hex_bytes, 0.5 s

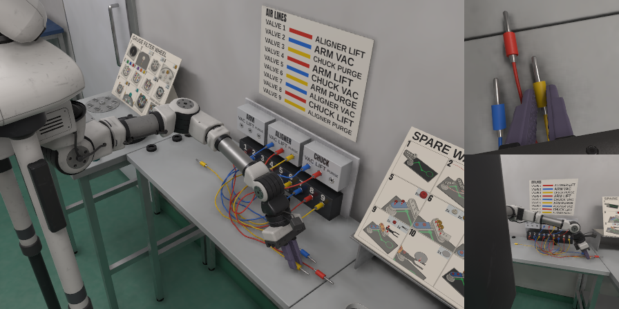R 166 901 829, 33 87 -37, -74 0 -67, 12. Camera 917, 0 55 83, 100 1 0

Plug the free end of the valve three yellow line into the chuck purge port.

91A6E356A9DA8044C3FFF
